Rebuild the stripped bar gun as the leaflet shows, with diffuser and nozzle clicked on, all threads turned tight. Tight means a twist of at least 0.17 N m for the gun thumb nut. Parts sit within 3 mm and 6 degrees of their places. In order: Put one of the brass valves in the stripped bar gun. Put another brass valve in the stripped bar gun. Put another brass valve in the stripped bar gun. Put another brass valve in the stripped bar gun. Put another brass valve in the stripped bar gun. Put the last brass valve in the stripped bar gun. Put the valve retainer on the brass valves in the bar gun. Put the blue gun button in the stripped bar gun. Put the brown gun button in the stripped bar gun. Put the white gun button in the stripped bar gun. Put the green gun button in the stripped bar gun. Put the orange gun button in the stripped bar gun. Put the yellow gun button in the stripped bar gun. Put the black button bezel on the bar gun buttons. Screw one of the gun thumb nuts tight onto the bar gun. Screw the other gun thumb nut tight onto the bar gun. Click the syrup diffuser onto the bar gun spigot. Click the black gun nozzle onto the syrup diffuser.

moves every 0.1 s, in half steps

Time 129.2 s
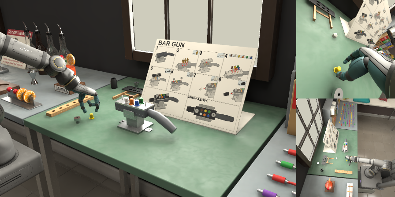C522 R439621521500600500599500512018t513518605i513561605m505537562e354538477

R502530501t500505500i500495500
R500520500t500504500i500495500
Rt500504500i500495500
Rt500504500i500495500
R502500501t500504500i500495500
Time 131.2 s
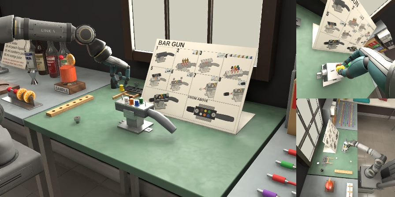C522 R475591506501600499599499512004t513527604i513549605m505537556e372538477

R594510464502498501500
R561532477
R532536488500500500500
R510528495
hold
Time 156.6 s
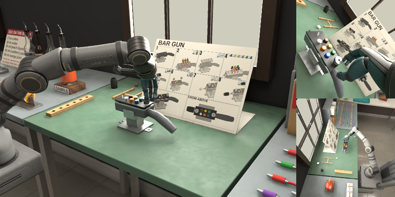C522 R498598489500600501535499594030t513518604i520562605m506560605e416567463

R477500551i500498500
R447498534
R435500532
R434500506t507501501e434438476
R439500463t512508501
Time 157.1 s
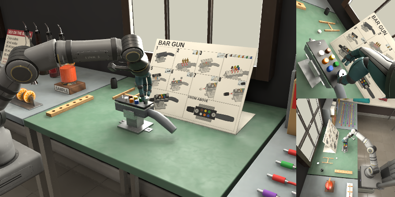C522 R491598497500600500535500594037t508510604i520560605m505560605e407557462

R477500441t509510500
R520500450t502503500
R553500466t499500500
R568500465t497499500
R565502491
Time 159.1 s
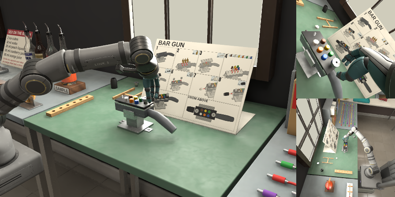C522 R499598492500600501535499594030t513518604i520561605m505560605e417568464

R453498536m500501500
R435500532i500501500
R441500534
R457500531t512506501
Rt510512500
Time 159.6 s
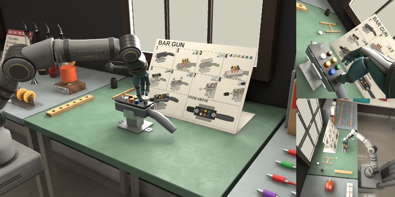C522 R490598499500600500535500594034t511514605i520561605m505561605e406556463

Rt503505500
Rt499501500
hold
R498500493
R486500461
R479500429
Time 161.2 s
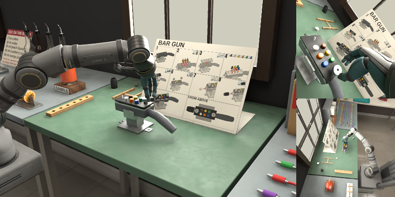C522 R496599495500600500535500594032t506516604i520560605m505560605e412562463

R434500495t508502500
R448500456t511509500e446460468
R490500439
R531498454t500502500
R558500468
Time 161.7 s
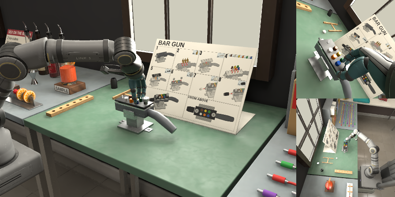C522 R488598490500600501534499594031t514519604i520560605m507564606e404555459

R568502469
R564504506m498492498
R549504547i498493500
R509500563i499492500m500499500
R470498549i500498500
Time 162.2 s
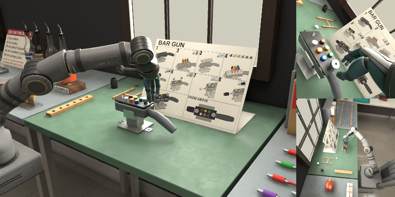C522 R499599491500600501535499594030t513518605i520561605m505560605e416568464

R441498534
R433500527t502500500i500501500
R434500493t509503500
R448500456t512509500
R490500439t505506500
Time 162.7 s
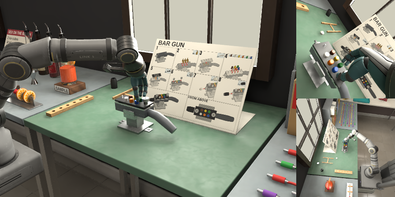C522 R488599494501600500535500594031t513517604i520560605m505560605e404554460

R531500456t500502500
R558500468t498500500
R568502469
R564504504m498492498
R552504544
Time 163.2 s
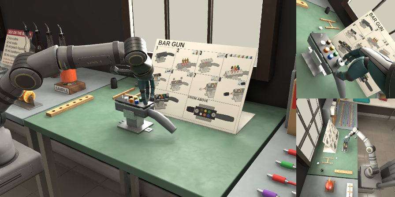C522 R496598487500600501534499594033t513518604i521566606m505561606e413564461

R512502562i498492499m500499500
R470498549i500498499
R441498534m500501500
R432498529i500501500
R432498493t510500501
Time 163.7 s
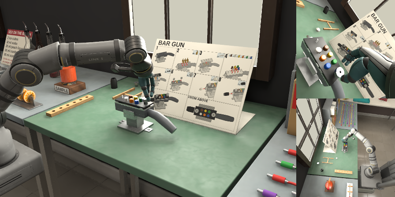C522 R494599496501600500535500594031t496516602i520560605m505560605e409559462

R440498453t520502502
R481496446t522507501
R528500459t506503500
R544504497t499501500
R540506514t496500500
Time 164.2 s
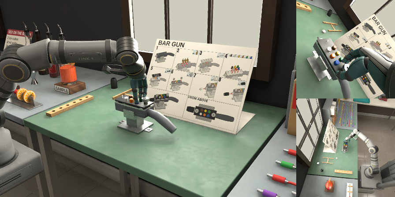C522 R489598490500600501534499594031t516518604i520560605m507564606e406557460

R524506517m498495499
Rm499496499
Rm500499500
hold
hold
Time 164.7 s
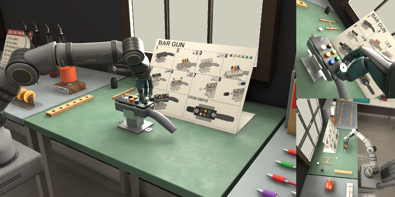C522 R493599492500600500535500594030t513518604i520560605m505560605e409559461

R501498503500470500500i500501500m500501500
R502498501500446500500
R502502501500448500500
R500504500500468500500
hold
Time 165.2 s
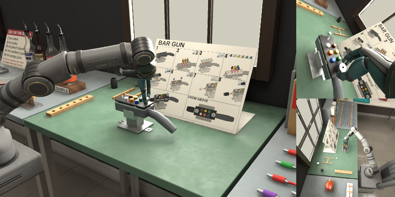C522 R493599492500600501510499600031t513518604i520561605m505561605e417569464

hold
hold
hold
R500498500t500504500i500496500m500495500
hold
Ri500496500m500495500
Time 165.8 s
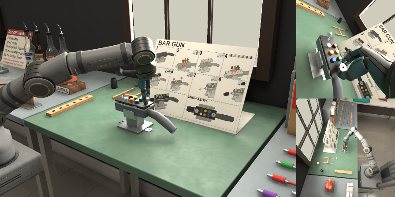C522 R493599492500600501509499600025t513521604i520559605m505558605e418570464

Rt500503500i500496500m500495500
Rt500503500i500496500m500495500
Rt500499500i500496500m501500500
Ri500495500m500501500
Rt500505499i500499500m500497499
Rt501514496i499495498m499492497
Rt501514496
Rt501515496i499493498m500492497
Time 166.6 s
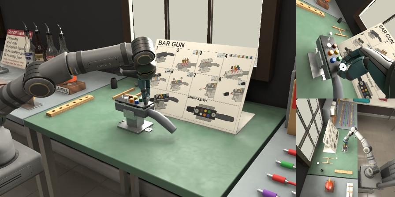C522 R493599492500600501509499600017t513524604i520554605m505554605e418570464

Rt501515496i499493498m500492497
R499498502500512500500i499492498
R499498502500534500500
R499498502500554500500m500492497
R499500502498564499500
R500500500500568500500t503517495
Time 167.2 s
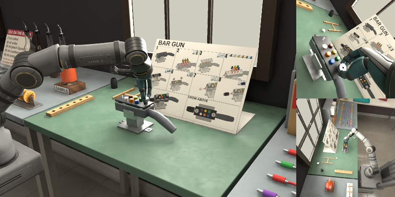C522 R493599492500600500532500595017t511523604i520553605m505553605e410560461

R500500500500570500500t505520494i498492497m499491497
R500500500500570500500t507522493i498491497m499490496
R500500500500570500500t508522492i498490496m499489495
R499500502500570500500t510522492
R500500500500572500500t512522492
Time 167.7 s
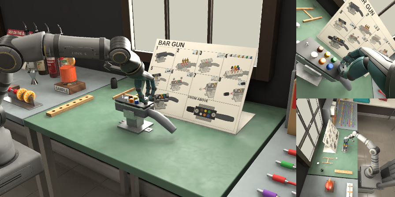C522 R493599492500600500573500568015t506525603i520551604m505553605e398549465

R500498500500564500500
R500498500500550500500
R500498500500536500500t514522492m500488495
R500498500500528500500
R499498502498524499500t515522492
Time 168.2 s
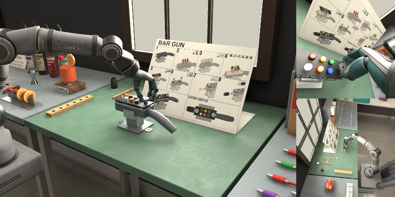C522 R493599492500600501591500541014t506526603i521552605m505553605e393545470

R499498504498524499500
R499498504500524500500t516521492i497489496
R499498504500524500500
R499500502500498500500t518522492i496488496
hold
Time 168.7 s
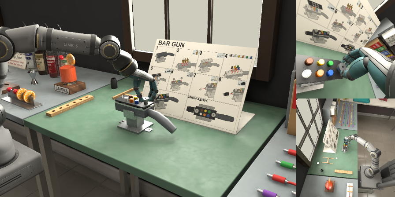C522 R493599491501600500597499526014t506526603i521553605m506552605e391544472

hold
hold
Rt514521491i498485495m499494497
hold
R498500510500508500500
R498500510500520500500
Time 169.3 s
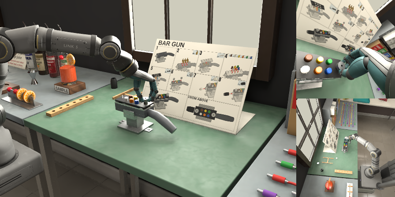C522 R494599490501600500595499530012t511527604i519555606m505548603e392545471

R498498510500530500500
R498498512500534500500
R498498512500534500500i498484494m500497499
R499498515500534500500m500500501
R500498513500524500500
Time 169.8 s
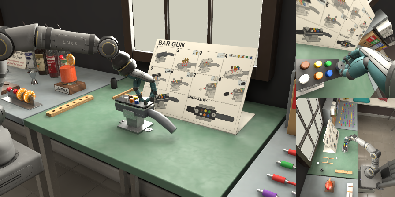C522 R493599490501600500600499507010t510528603i520554605m505545603e390544475

R500498513500514500500
hold
Rt506522492i498485496m500493497
hold
hold
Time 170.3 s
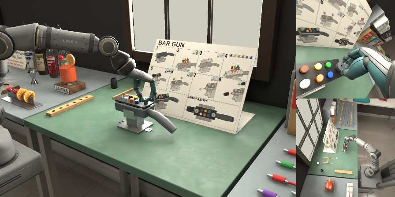C522 R493599490501600500600499501007t507530603i521554606m505545603e390544476

R499500502t509520493i496484495m500493497
hold
Rt509520492i496484494m500492496
hold
R499500502500500500500
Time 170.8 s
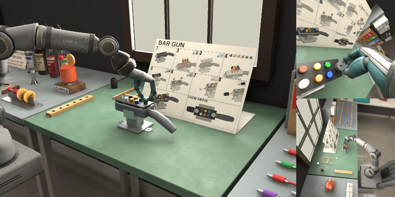C522 R494599490502600500600498501002t506533602i521553606m506543603e390544475

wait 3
Ri497483494m498493497
Rt508511496i498489496m499498499
Rt507496501i499500499m500509502
Rt506485502i500507499m500518502
Rt507484502i499507499m500519502
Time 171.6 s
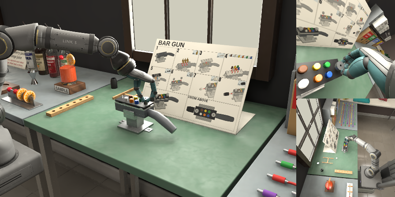C522 R494599490502600500600498500007t507531603i520555606m506547604e389544475

Rt506485501i499507499m499511501
Rt503493500i500503500
Rt500499500
R501500503
R499500515499500502500t499502500i500499500
